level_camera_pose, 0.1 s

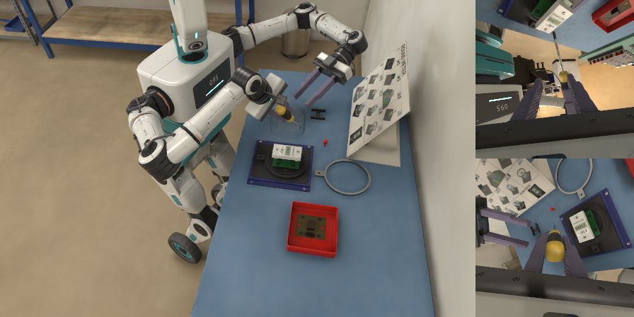R 113 786 883, 45 80 38, -61 59 -52, 29. L 180 794 964, -71 46 -53, 58 -4 -81, 50. Base. Camera 1057, -4 75 67, 100 5 0
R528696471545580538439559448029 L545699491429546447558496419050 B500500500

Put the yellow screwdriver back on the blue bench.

R528696471545580538439560448000 L545698486429536439565499424050
